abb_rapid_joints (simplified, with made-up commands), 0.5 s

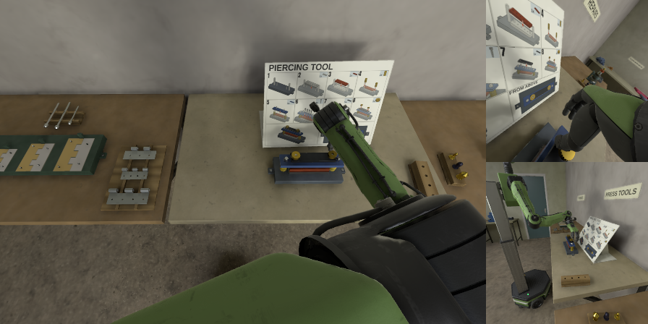R joints 3 39 97 -103 92, 400 -492 128, -1 -3 -100, -9 -100 3, 41, tips 18 19 124, 24 74 125, 6 75 126, -10 40 66. Torso joints 873. Base. Camera 114 -25 762, 48 -19 -86, -37 -93 0
MoveAbsJ [2.7,38.9,96.8,-102.6,92.2], v10, fine, tool0;
g_MoveTo 40.7;
Set_thumb [17.6,18.7,124.4];
Set_index [23.8,74.0,125.4];
Set_middle [6.2,74.7,125.7];
Set_ring [-9.8,40.1,65.9];
Set_torso [873.1];
Set_base [0.0,0.0,0.0];

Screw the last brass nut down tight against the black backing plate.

MoveAbsJ [-1.6,41.1,99.8,-103.7,95.1], v60, fine, tool0;
g_MoveTo 36.0;
Set_thumb [13.5,22.9,124.1];
Set_index [23.8,74.1,125.4];
Set_middle [6.1,74.9,125.6];
Set_ring [-9.8,40.4,65.6];
